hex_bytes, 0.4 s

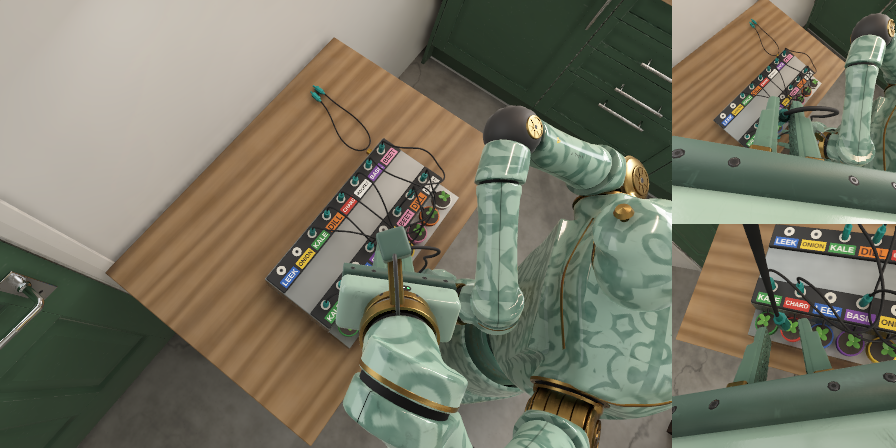R 151 832 129, -66 74 15, 21 -1 98, 31. L 89 489 132, 10 70 70, 99 -1 -13, 12. Base. Camera 1030, 5 95 32, 100 -5 0

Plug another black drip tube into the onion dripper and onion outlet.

88C8038867FB7F17FEB8F800800800800800800FFF800800800
